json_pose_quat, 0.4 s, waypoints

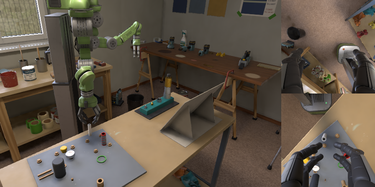R 143 -505 131, 1 0 -100, 100 -3 1, 28, tips 18 -22 146, 18 22 146, -18 22 147, -18 -22 146. L 415 457 233, 0 0 -100, 0 -100 0, 126, tips 18 74 147, 18 -74 147, -18 -74 147, -18 74 147. Base. Camera 360 -1446 751, 5 90 -44, 100 -4 2
{"right": {"position": [0.143, -0.505, 0.131], "rotation": [0.003, 0.718, 0.696, 0.004], "gripper": 0.028, "thumb": [0.018, -0.022, 0.146], "index": [0.018, 0.022, 0.146], "middle": [-0.018, 0.022, 0.147], "ring": [-0.018, -0.022, 0.146]}, "left": {"position": [0.415, 0.457, 0.233], "rotation": [0.001, 1.000, 0.000, -0.001], "gripper": 0.126, "thumb": [0.018, 0.074, 0.147], "index": [0.018, -0.074, 0.147], "middle": [-0.018, -0.074, 0.147], "ring": [-0.018, 0.074, 0.147]}, "base": [0.000, 0.000, 0.000]}

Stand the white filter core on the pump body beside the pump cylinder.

{"right": {"position": [0.129, -0.500, 0.119], "rotation": [0.000, 0.718, 0.696, 0.001], "ring": [-0.018, -0.021, 0.146]}}
